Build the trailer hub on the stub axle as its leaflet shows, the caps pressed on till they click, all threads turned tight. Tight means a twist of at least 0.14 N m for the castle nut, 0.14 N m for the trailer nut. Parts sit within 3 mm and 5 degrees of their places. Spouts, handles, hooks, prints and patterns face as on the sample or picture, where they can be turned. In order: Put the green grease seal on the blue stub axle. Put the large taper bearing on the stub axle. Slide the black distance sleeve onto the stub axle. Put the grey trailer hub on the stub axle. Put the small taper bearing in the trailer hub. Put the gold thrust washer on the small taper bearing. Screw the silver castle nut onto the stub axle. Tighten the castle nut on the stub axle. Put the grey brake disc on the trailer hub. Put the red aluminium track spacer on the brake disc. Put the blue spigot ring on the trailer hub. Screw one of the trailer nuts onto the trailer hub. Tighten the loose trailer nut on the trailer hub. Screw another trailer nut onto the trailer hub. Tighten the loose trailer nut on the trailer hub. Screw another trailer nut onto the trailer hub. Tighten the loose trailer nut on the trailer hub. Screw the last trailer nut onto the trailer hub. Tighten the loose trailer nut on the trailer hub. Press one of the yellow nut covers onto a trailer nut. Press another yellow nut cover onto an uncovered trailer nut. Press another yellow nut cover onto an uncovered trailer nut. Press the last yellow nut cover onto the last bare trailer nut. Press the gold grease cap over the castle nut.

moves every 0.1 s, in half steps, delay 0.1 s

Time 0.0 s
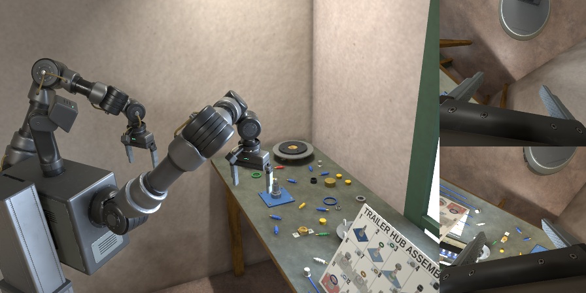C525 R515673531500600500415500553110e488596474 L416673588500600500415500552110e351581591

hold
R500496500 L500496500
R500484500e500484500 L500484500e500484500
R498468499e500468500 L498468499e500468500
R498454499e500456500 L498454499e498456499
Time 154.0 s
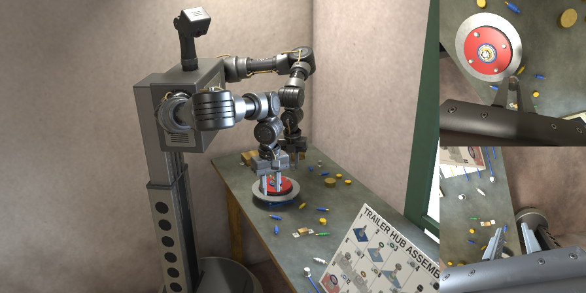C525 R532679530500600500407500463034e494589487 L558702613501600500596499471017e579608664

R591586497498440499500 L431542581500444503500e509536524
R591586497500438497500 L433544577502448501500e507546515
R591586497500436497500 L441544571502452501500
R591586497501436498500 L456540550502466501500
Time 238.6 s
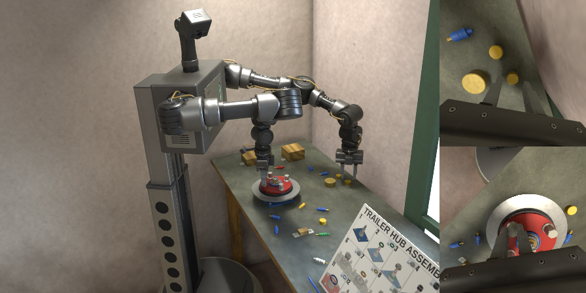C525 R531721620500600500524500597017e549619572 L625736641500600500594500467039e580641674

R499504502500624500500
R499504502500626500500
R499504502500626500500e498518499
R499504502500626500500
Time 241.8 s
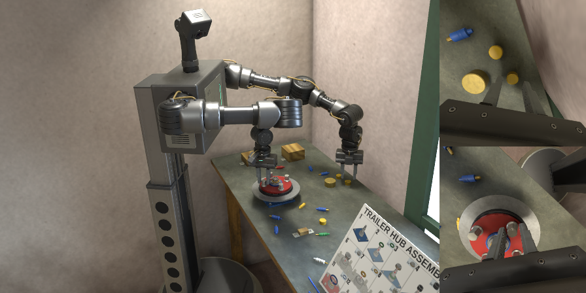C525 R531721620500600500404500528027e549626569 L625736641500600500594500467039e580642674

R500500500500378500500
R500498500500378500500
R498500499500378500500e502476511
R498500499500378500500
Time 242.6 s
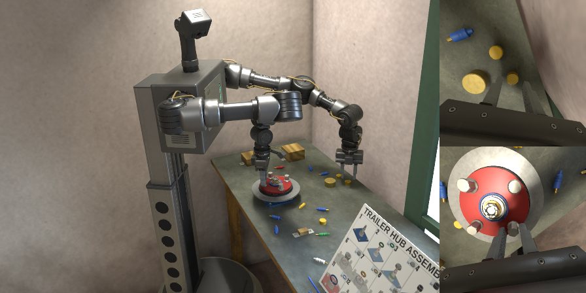C525 R530721620500600500489500401027e549621571 L625736641500600500594500467039e580641674

R500500500500378500500e499510494 Le500500500
R500500500500378500500
R500500500500378500500
R500500500500378500500e500498500 Le500500500
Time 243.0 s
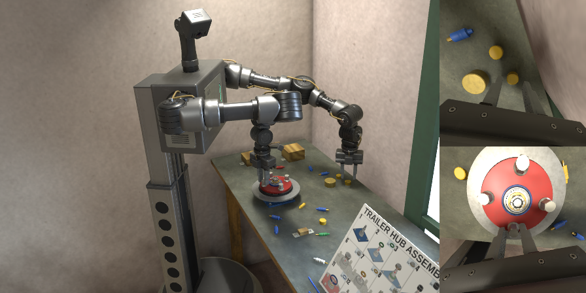C525 R531721620500600500568500427027e549621571 L625736641500600500594500467039e580641674

R500500500499376502500e501508496 Le500500500
R500500500499378502500
R500500500500380500500
R500500500502380501500e500502497 Le500500500
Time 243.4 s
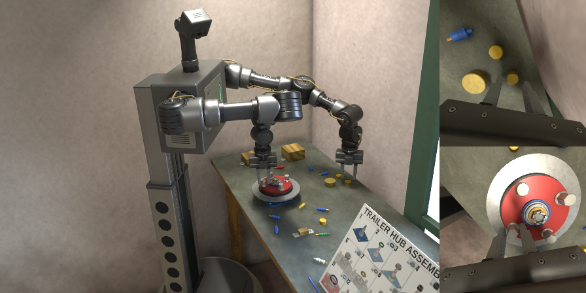C525 R531721620500600499600500506027e549621572 L625736641500600500594500467039e580641674

R498500499502376501500
R498500499500376500500
R500500500500376500500
R499500502500386500500
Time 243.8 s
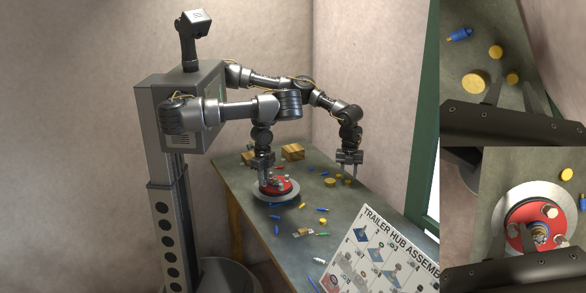C525 R530722620500600500560500580027e549620572 L625736640500600500594500467039e580641674

R500498500500426500500
R500498500500468500483
R500500500
R500500500500510500500
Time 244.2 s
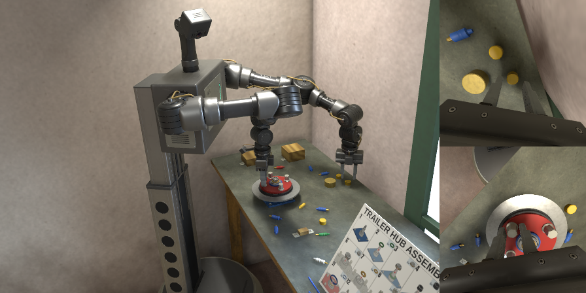C525 R531721620500600500519500598022e549617574 L625736641500600500594500467039e580641674

R502500501500552500500
R500500500500594500500
R500500500500618500500
R500500500500626500500
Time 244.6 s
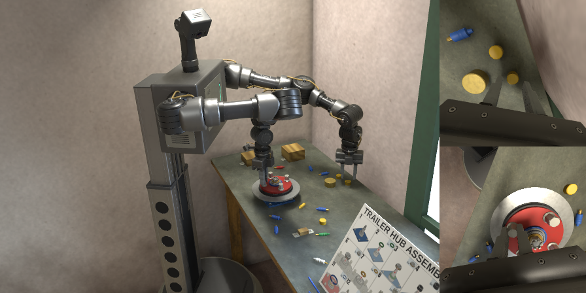C525 R530721620500600500559500581017e549619572 L625736641500600500594500467039e580641674

R500500500500626500500
R500500500500626500500
R500500500500624500500
R500500500498624499500
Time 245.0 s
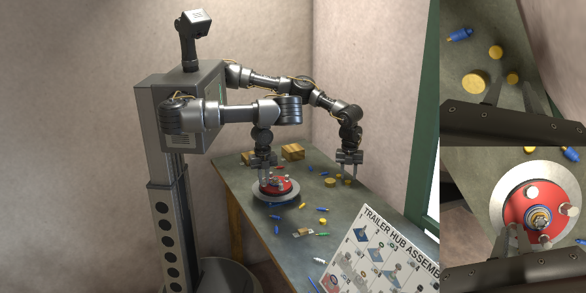C525 R531721620500600500600500504017e549624570 L625736641500600500594500467039e580641674

R500500500498624499500
R500500500500626500500e498516496
R499500502500626500500e501488506
R499500502498626499500
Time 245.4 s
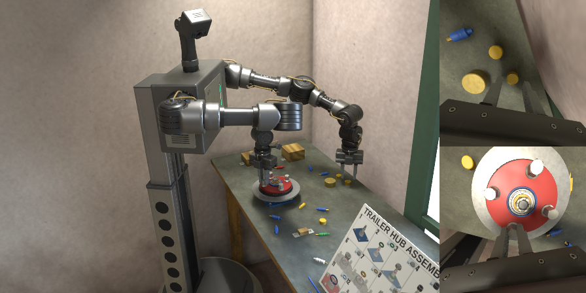C525 R531721620500600500566500425017e549628568 L625736641500600500594500467039e580641674

R499500502498624499500
R499500502500624500500e500510497
R499500502500624500500e501490506
R499500502500624500500e501490506
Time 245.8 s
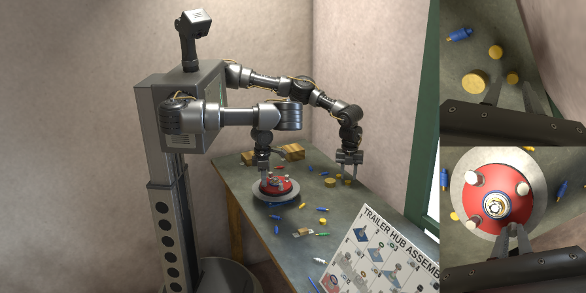C525 R531722620500600500484500401017e549628568 L625736640500600500594500467039e580641674

R499500502500624500500
R499500502500624500500e499508502
R499500502499624502500e501490506
R499500502500624500500
